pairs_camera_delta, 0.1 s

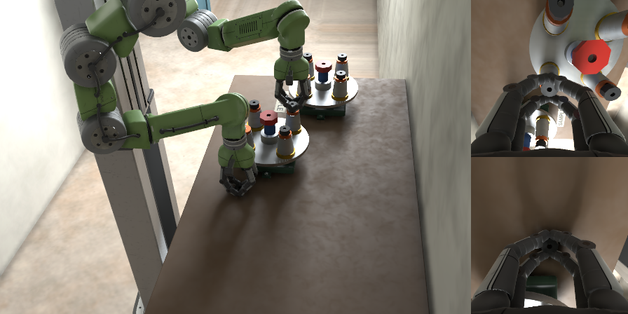R 12 82 1406, 8 78 62, -98 -6 21, 0, tips 19 -6 146, 18 7 146, -18 7 145, -18 -7 146. L 159 -147 1454, 9 78 62, -98 -4 19, 0, tips 20 2 145, 18 -6 146, -18 -4 143, -18 4 144. Base. Camera 960, -8 -78 -63

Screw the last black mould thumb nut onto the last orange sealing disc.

R: position x=-1 y=-10 z=-9 thumb thumb_x=+0 thumb_y=+6 thumb_z=-2 index index_x=+0 index_y=-8 index_z=-3 middle middle_x=+0 middle_y=-6 middle_z=-2 ring ring_x=+0 ring_y=+7 ring_z=-3 | L: position x=+0 y=+0 z=+0 rotation rx=+2.6 ry=+23.6 rz=+19.1 thumb thumb_x=-1 thumb_y=-6 thumb_z=-3 index index_x=+0 index_y=+11 index_z=-5 middle middle_x=+0 middle_y=+6 middle_z=-3 ring ring_x=+0 ring_y=-8 ring_z=-3 | base forward=+0 left=+0 turn_left=+0.0
